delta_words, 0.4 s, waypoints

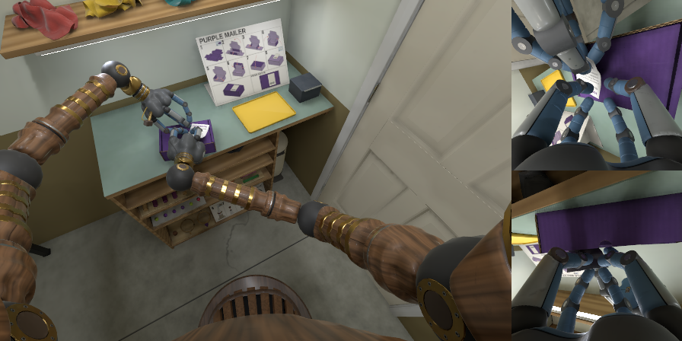R -261 683 600, -15 38 91, -68 -71 19, 22, tips 0 -23 177, 17 -1 176, 0 18 177, -18 0 176. L -290 686 667, 57 82 3, -55 41 -73, 36, tips 0 33 183, 22 0 179, 0 -22 179, -31 3 183. Base. Head -7 57. Camera 1645, 0 84 54, 100 0 0

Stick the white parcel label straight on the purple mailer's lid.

R near 1 tipright 1 open 3t500498501i502502501m500501500r499500501 L left 43 up 11 near 16 ccw 7 close 6t500491496i500500500m500500500r506497497 B500500500
